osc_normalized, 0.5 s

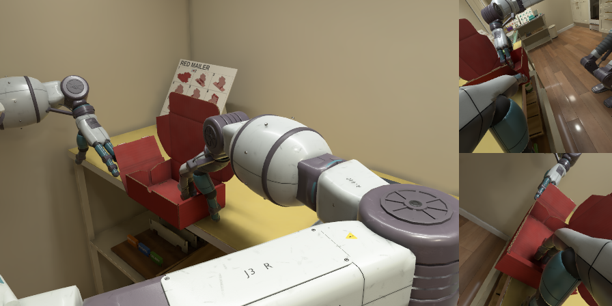R 686 115 876, 9 -5 -99, 11 99 -4, 87, tips 21 4 154, 30 112 155, 6 111 155. L 600 500 873, -11 -3 -99, -14 99 -2, 119, tips 13 37 139, 38 -178 119, 8 -192 123. Base. Camera 142 -510 1377, 66 64 -40, 70 -72 0

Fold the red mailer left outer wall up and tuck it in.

[0.000, 0.000, 0.000, 0.000, 0.000, 0.000, -0.54, 0.000, 0.000, 0.000, 0.003, -0.002, 0.007, 0.000, 0.000, 0.000, 0.154, -0.151, 0.094, 0.036, -0.168, -0.179, -1.00, 0.000, 0.000, 0.000, 0.000, 0.000, 0.000, -0.038, 0.051, 0.064, 0.000, 0.000, 0.000]
